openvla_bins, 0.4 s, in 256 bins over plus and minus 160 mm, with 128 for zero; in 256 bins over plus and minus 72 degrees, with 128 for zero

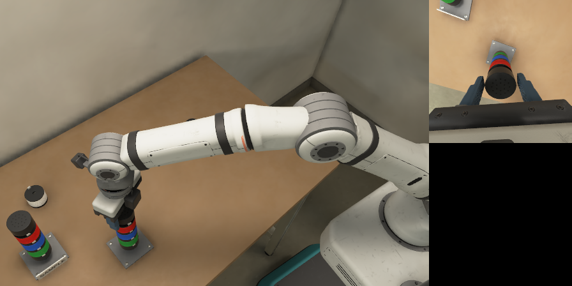R -206 156 870, -9 59 80, 39 -72 57, 59. Camera 1009, 9 -59 -80

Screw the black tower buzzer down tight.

128 128 128 128 126 125 111
